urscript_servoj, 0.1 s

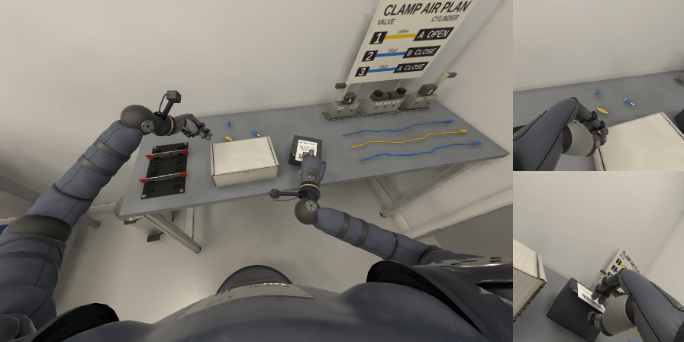R joints 8 42 -51 123 -55 -80 87, 499 -241 931, 71 -28 -64, 60 -24 77, 19, tips 15 30 125, 23 64 126, 6 64 126, -10 40 66, -21 39 59. L joints 49 40 -44 101 58 -63 62, 599 109 1010, -4 -62 -78, -99 -6 10, 0, tips 15 -43 124, 24 -51 125, 6 -50 125, -10 -41 63, -21 -39 56. Torso joints 733. Camera 122 -9 1434, 58 -7 -81, -12 -99 0
servoj([0.1459, 0.7304, -0.8958, 2.1385, -0.9553, -1.3972, 1.5228]) # right
rq_move(204) # right
set_thumb([0.015, 0.030, 0.125]) # right
set_index([0.023, 0.064, 0.126]) # right
set_middle([0.006, 0.064, 0.126]) # right
set_ring([-0.010, 0.040, 0.066]) # right
set_little([-0.021, 0.039, 0.059]) # right
servoj([0.8487, 0.6967, -0.7751, 1.7657, 1.0068, -1.1007, 1.0879]) # left
rq_move(255) # left
set_thumb([0.015, -0.043, 0.124]) # left
set_index([0.024, -0.051, 0.125]) # left
set_middle([0.006, -0.050, 0.125]) # left
set_ring([-0.010, -0.041, 0.063]) # left
set_little([-0.021, -0.039, 0.056]) # left
set_torso([0.733])

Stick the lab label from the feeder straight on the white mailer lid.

servoj([0.1654, 0.7237, -0.8809, 2.1152, -0.9343, -1.3845, 1.5186]) # right
rq_move(212) # right
set_thumb([0.015, 0.031, 0.125]) # right
set_index([0.023, 0.063, 0.126]) # right
set_middle([0.006, 0.062, 0.126]) # right
set_thumb([0.015, -0.045, 0.123]) # left
set_index([0.023, -0.049, 0.124]) # left
set_middle([0.006, -0.049, 0.125]) # left
set_ring([-0.010, -0.041, 0.060]) # left
set_little([-0.020, -0.040, 0.055]) # left
